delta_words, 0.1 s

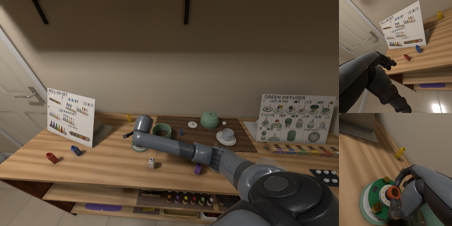R -168 548 463, 1 100 1, -41 -1 91, 16, tips 18 23 108, 26 67 109, 6 45 63, -14 43 56. L -547 320 72, -1 100 -1, 43 -1 -90, 96, tips 17 13 122, 29 -106 123, 6 -107 125, -18 -107 121. Base. Head -25 38. Camera 611, 0 62 79, 100 0 0

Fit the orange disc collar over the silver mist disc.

R left 1 down 5 near 1 tipaway 0 close 15t501505498i499493497m500500500r500500500 L right 0 B500500500 E501500
